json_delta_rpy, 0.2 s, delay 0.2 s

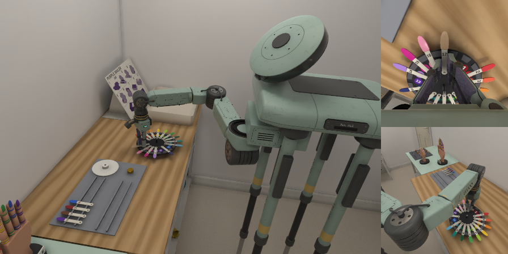R 690 -240 51, -3 -3 -100, 63 -78 0, 11. Base. Camera 358 928 853, 7 -86 -50, -99 -12 7

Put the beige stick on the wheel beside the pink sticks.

{"arm": {"grip": 0.22}}
